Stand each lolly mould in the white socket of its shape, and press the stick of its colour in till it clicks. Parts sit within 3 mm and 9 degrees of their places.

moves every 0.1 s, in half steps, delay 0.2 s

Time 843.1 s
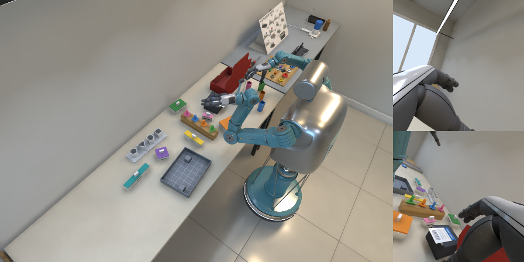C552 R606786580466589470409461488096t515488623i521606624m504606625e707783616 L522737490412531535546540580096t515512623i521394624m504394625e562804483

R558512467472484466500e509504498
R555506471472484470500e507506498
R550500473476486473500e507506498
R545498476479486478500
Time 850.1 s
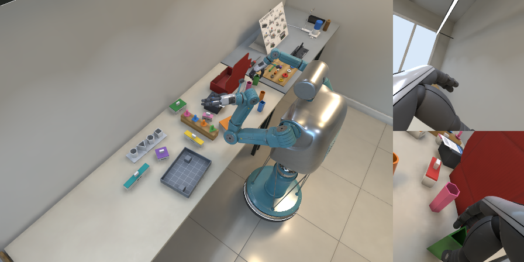C552 R625826635500600500402500481041t515519624i521574625m504575625e712790613 L522737490412531535546540580096t515512623i521394624m504394625e563804483

Rt500504500i500496500m500496500
Rt500504500i500496500m500496500
Rt500504500i500496500m500496500
Rt500504500i500496500m500496500
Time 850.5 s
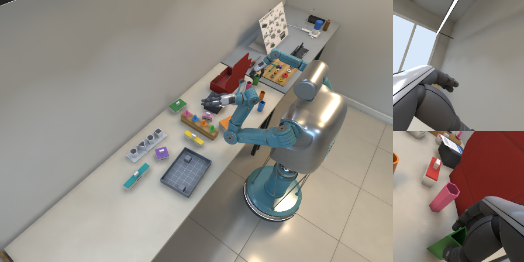C552 R625826635500600500402500481031t515523624i521569625m504570625e712790613 L522737490412531535546540580096t515512623i521394624m504394625e563804483

Rt500499500i500498500m500496500
Ri500501500m500496500
Rm500495500
Rm500495500
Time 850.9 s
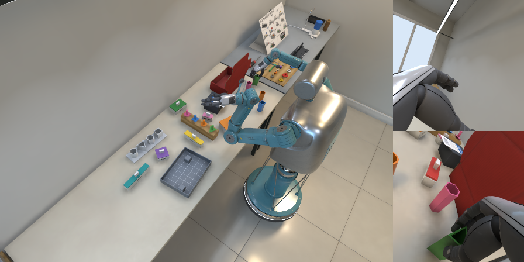C552 R625826635500600500402500481027t515524625i521566625m504566625e712790613 L522737490412531535546540580096t515512623i521394624m504394625e563804483

Rm500495500
Rm500494500
Rm500494500
Rm500493499
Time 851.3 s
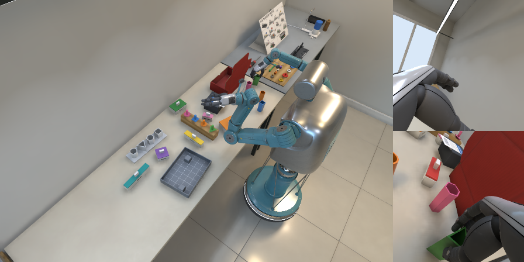C552 R625826635500600500402500481027t515523625i521567625m504561626e712790613 L522737490412531535546540580096t515512623i521394624m504394625e563804483

Rm500493499
Rm500492499
Rt500507499i500497499m500498498
Rt500512498i500494499m501498498
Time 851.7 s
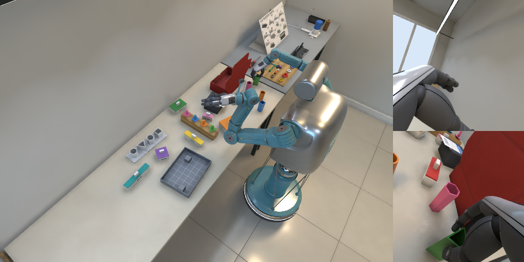C552 R625826635500600500402500481025t515522625i521567625m504557627e712790613 L522737490412531535546540580096t515512623i521394624m504394625e563804483

Rt500516497i500492498m501497497
R500484500t500511498i499494499 L498500500503504495500
R500458500t499508498i499495499 L499498498506512483500
R497432495 L497496495511518474500
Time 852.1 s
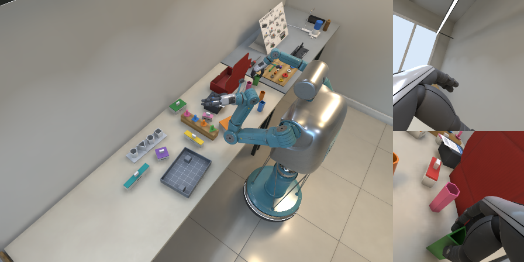C552 R625825635500600500402500481022t516525624i522566625m504558626e712789613 L522737490412532536547539579096t515512623i521394624m504394625e563803483

R493414488 L497496495512520470500e510444565
R489404479 L497496495512522470500e533440589
R487404472 L497498497511522472500e546428596
R485406463 L497498497513520472500e549418585
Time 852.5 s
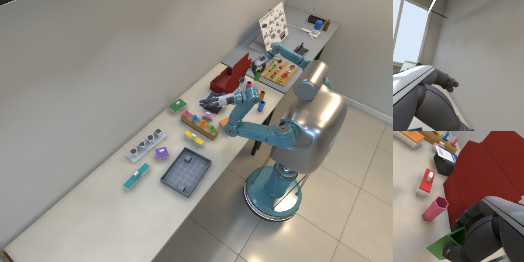C552 R624811633500600500402500481022t516524624i521566625m504557626e710786615 L522737490425544549562523575096t515512623i521394624m504394625e563795491

R478410455 L495500497512520470500e544408569
R474416448 L498498500508516477500e534424546
R471430437 L500500500
R465450425 L500500500500500498500
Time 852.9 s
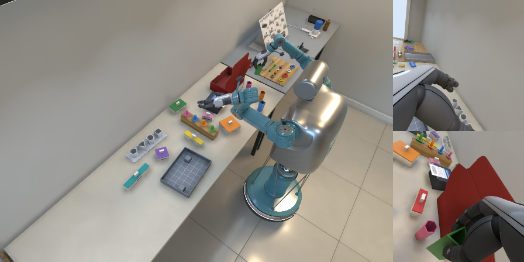C552 R620789623500600500402500481022t516524624i521566625m504557626e702778617 L522737490445553565577501564096t515512623i521394624m504394625e574774511

R460476415 L498500500
R457498411t499510498
R457516409t499511498i500494499m500494498
R460524415t499512497i499493498m500494497
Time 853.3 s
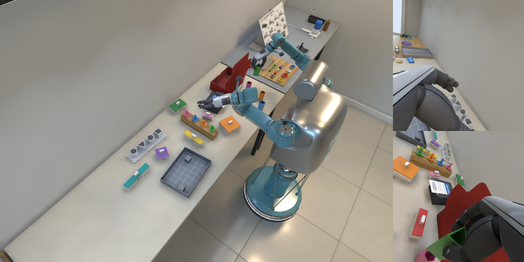C552 R612783606501600500402501481022t516524624i521566625m504557626e692776618 L522737490446553565577500564096t515512623i521394624m504394625e574774511

R463528425
R474522446
R488512474t499510498i500495499
Rt498508499i500496499m501495498
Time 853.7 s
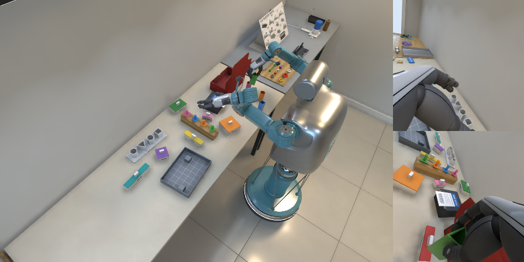C552 R605788592501600500402501481021t516525624i521565625m503557626e685779616 L521737490446553565577500564096t515512623i521394624m504394625e574774511

hold
hold
hold
B501504501
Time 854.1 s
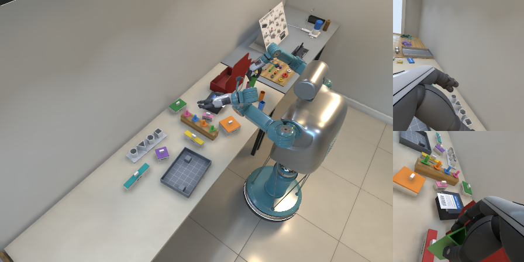C552 R604789590500600500402500481022t515524625i521565625m504557626e684780616 L522737490446553565577500564096t515512623i521394624m504394625e574774511

B503510503
B505517505
B507524507
B509531509
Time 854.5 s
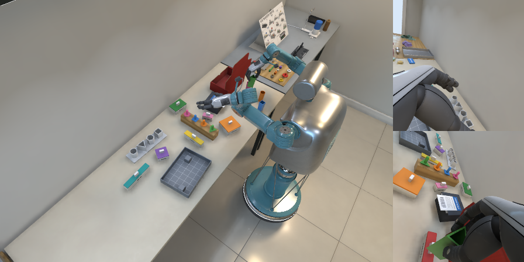C552 R601789588500600500402500480022t515524625i522565625m504557626e682780615 L519737488445553565577500564096t515512623i521394624m504394625e572774510

B510538511
B512543513
B513548514
B515553516
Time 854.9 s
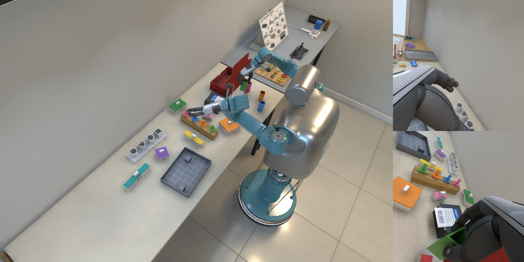C552 R582789575500600500403500477022t515524625i521565625m504557626e661780604 L504737472443553563574500567096t515512623i521394624m504394625e556774495

B516557517
B517560518
B517563519
B517566519
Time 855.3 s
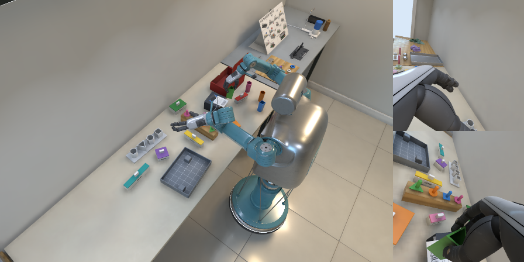C552 R556789556500600500404500471022t515524625i522565625m504557626e633780589 L483737449440553560571500571096t515512623i521394624m504394625e534774474

B518567520
B518567520
B518567520
B518567519
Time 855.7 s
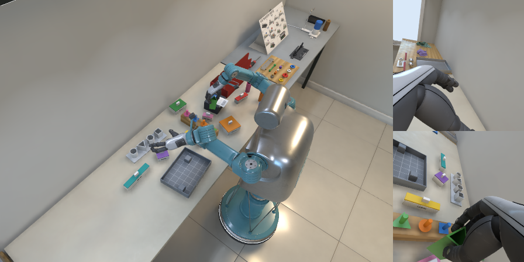C552 R530789533500600500406500466022t515524625i522565625m504557626e609780573 L463737423437553556567500575096t515512623i521394624m504394625e515774454

B518565519
B517562519
B516559518
B515555516
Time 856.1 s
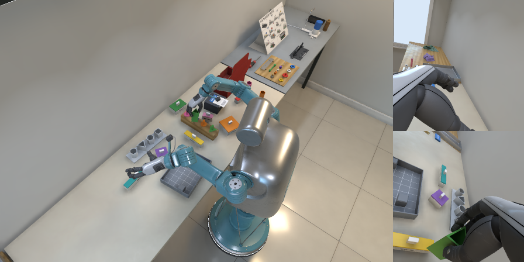C552 R499789504500600500408500460022t515524625i522565625m504557626e572780546 L440737389433553552561500579096t515512623i521394624m504394625e487774421

B514551515
B513546514
B512540512
B510534510
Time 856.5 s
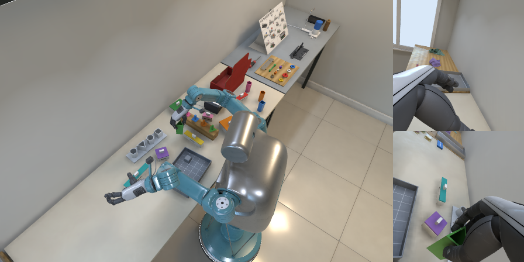C552 R481789484500600500410500456022t515524625i522565625m504557626e554780532 L427737367431553549558500581096t515512623i521394624m504394625e474774403

B508528508
B506522506
B504515504
B502508503
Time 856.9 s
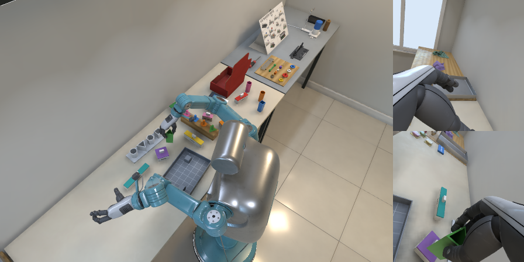C552 R469789470500600500411500454022t515524625i522565625m504557626e539780519 L418737351429553547556500583096t515512623i521394624m504394625e463774387

hold
hold
hold
hold
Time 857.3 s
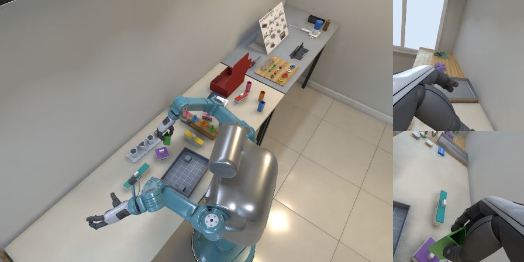C552 R466789467500600500412500453022t515524625i522565625m504557626e535780515 L416737348429553547555500583096t515512623i521394624m504394625e460774383

hold
R466512512500502500500
R432522524500504500500
R412530529500508498500t499510498m501496499
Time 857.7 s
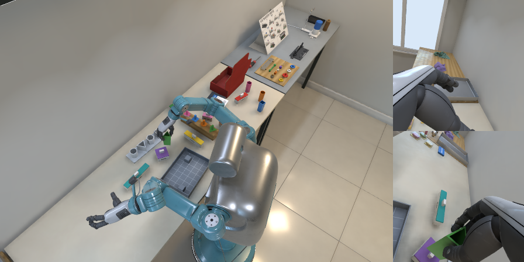C552 R464789468500600500412500453022t515524625i522565625m504557626e534780514 L417737348429553547555500584096t515512623i521394624m504394625e460774383

R410530531500508498500t500511497i499495498m501495498
R410530531500508498500t500512497i499494498
R412532531500510500500
R412538531500510500500m500494497
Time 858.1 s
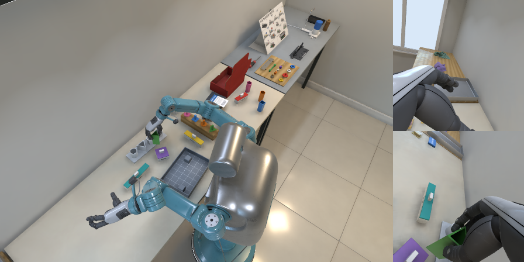C552 R448795473502600500410502457022t516525624i521566625m504558627e527780510 L416737348429553547555500584096t515512623i521394624m504394625e460774383

R416542530500508500500
R430548524500508500500
R449548516502506500500
R473532510502504500500
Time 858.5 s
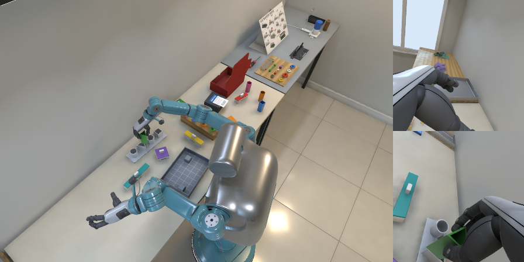C552 R430803480504600499407503463021t516525624i521565625m503557626e517779502 L416737348429553547555500584096t515512623i521394624m504394625e460774383

R491512504
Rt499510498i499495499m501495498
Rt498508498i499496499
hold
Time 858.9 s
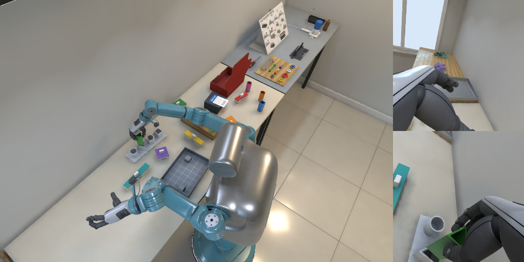C552 R425809481504600500406503465021t516525624i521566625m503557626e513780497 L416737348429553547555500584096t515512623i521394624m504394625e460774383

R501504502501500502500
R502510507503498503500
R502518507
R501526504
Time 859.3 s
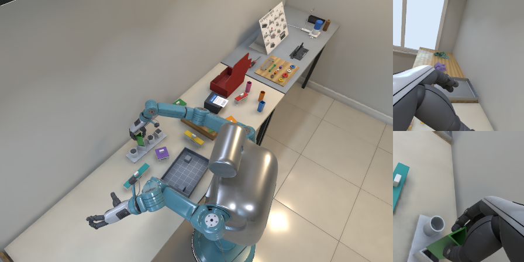C552 R425810482502600501406502465022t515525624i521566625m504558626e514781498 L416737348429553547555500584096t515512623i521394624m504394625e460774383

R500538500
R500546500
R500548500
R500540500
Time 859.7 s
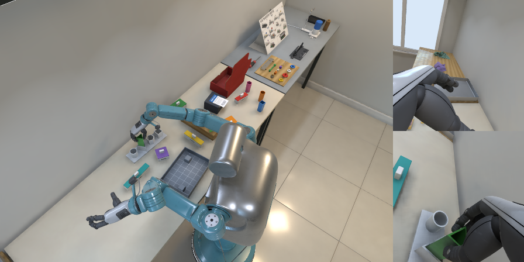C552 R425816482502600501406502465022t515525624i521566625m504558626e515783498 L416737348429553547555500584096t515512623i521394624m504394625e460774383

R500528498
R500514500
R500506500
hold
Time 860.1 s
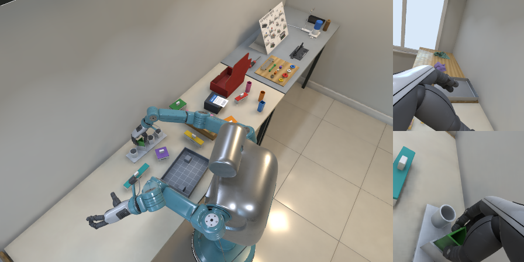C552 R425823482502600501406502465022t515525624i521566625m504558626e516788497 L416737348429553547555500584096t515512623i521394624m504394625e460774383

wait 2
R500500500t499504499i500498499m500498499
Rt499500500i500499500m500499500
Rt500499500i500501500m500501500
Rt500499500i500502500m500502500
Rt500498500i500503500m500503500
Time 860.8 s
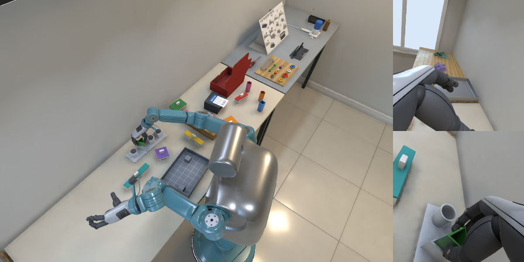C552 R425824482502600501406502465023t515524624i521566625m503558626e516788497 L416737348429553547555500584096t515512623i521394624m504394625e460774383

Rt500497500i500503500m500503500
Rt500492500i500509500m501513499
Rt500488500i500514500m501521499
Rt500491500i500510500m501517499
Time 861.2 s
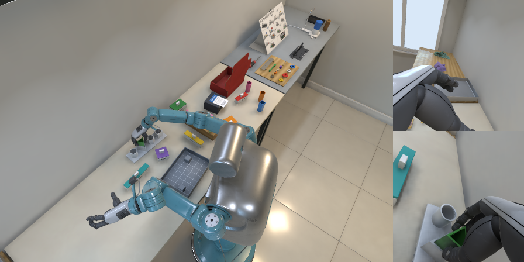C552 R425824482502600501407502465028t515522624i521569625m503561626e516788497 L416737348429553547555500584096t515512623i521394624m504394625e460774383

Rt500497500i500504500
Rt500501500
hold
hold
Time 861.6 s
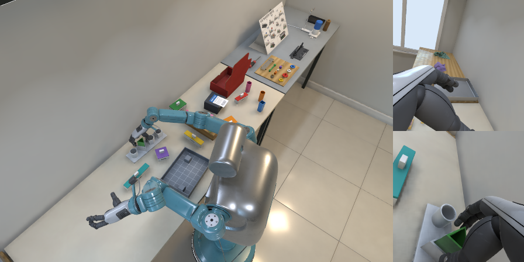C552 R425824482502600501406502465054t515511624i521581625m504580625e516788497 L416737348429553547555500584096t515512623i521394624m504394625e460774383

hold
R500486500
R500462500
R500438500e494464509
R504422501
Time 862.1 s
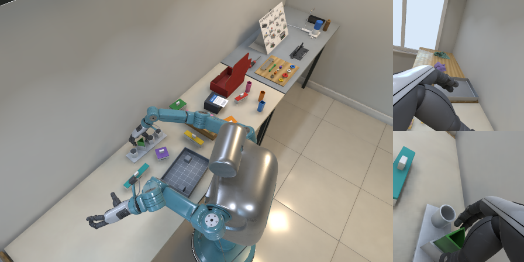C552 R425822482502600501407502465053t515513624i521580625m504581625e516787497 L416737348429553547555500584096t515512623i521394624m504394625e460774383

R513420507
R520426511
R520446511
R511476507
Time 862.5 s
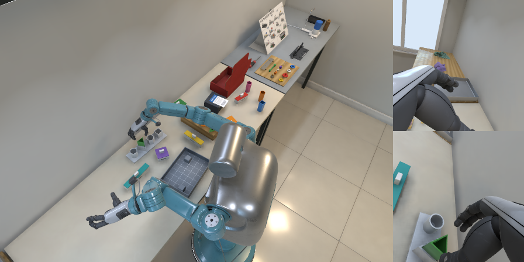C552 R427806483502600501407502465053t515513624i521580625m504581625e515780499 L416737348429553547555500584096t515512623i521394624m504394625e460774383

hold
hold
hold
B500500499
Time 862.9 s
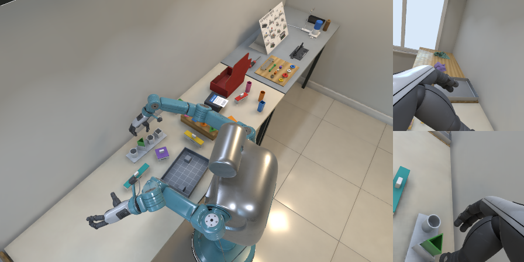C552 R429801485502600501406502465053t515513624i521580625m504581625e516777501 L416737348429553547555500584096t515512623i521394624m504394625e460774383

B500499492
B499499479
B499499465
B499498452
B499498442
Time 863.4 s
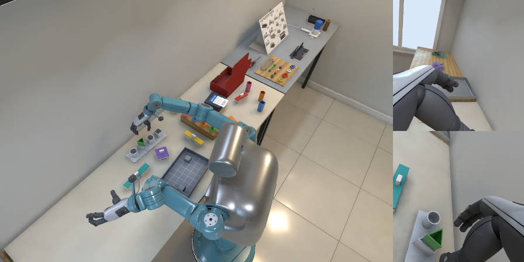C552 R432801488502600501406503467053t515513624i521580625m504581625e519777503 L415737352431553549557500582096t515512623i521394624m504394625e461774386

R500500500 B498498434
B498498430
B498497429
B499497432
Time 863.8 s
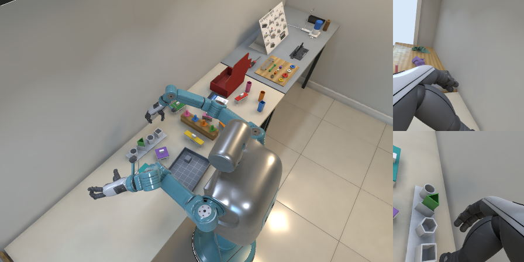C552 R452801510502600501401502484053t515513624i521580625m504581625e541777509 L412737379440553560571500571096t515512623i521394624m504394625e463774404

B499498437
B499498445
B499499457
B499499470
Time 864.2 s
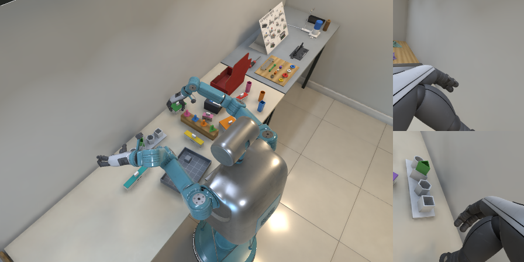C552 R482801532502600500400502505053t515513624i521580625m504581625e568777512 L416737412454553571584500554096t515512623i521394624m504394625e470774426

B499499484
hold
hold
hold
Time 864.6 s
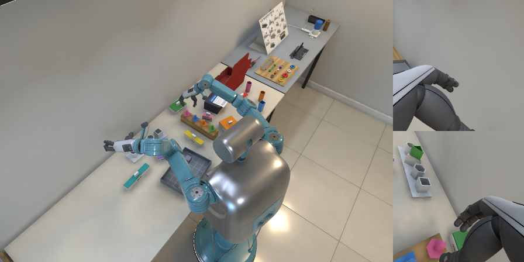C552 R498801539502600500401502515053t515513624i521580625m504581625e582777511 L419737427461553575589500546096t515512623i521394624m504394625e475774436

hold
hold
hold
hold
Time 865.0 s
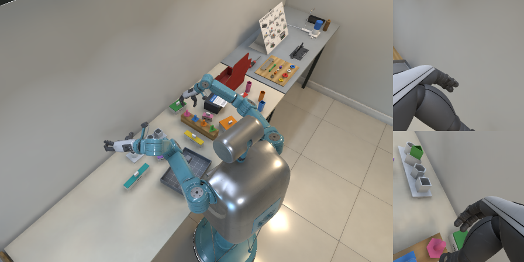C552 R497801539502600500401502515053t515513624i521580625m504581625e581777511 L419737427461553575589500546096t515512623i521394624m504394625e475774435

Re495508497
Re485520492
Re479530486
Re475532485
Re473530483
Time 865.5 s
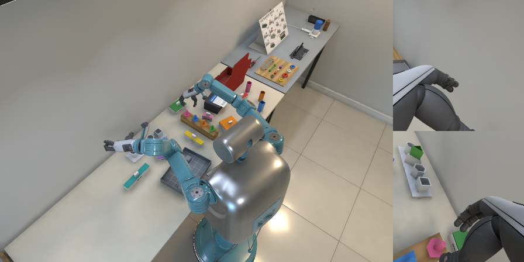C552 R497801539502600500401502515053t515513624i521580625m504581625e579781509 L419737426461553575589500546096t515512623i521394624m504394625e475774435

Re472528480
Re473522483
hold
hold
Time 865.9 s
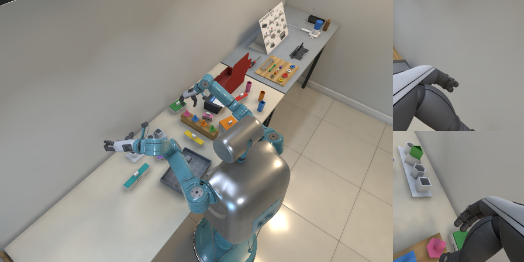C552 R497801539502600500401502515053t515513624i521580625m504581625e575785507 L419737427461553575589500546096t515512623i521394624m504394625e475774435

hold
hold
R537486518500506502500
R574474535499512506500
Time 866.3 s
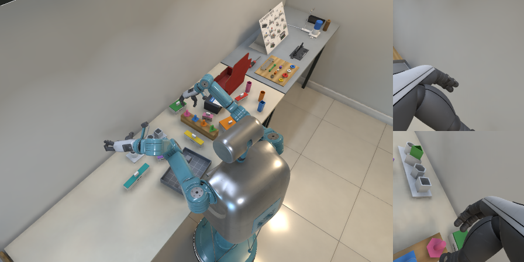C552 R497801539502600500401502515053t515513624i521580625m504581625e573787505 L419737427461553575589500546096t515512623i521394624m504394625e475774435

R592470544497522512500
R587472541494530515500
R579476537494534517500
R576478536494534517500
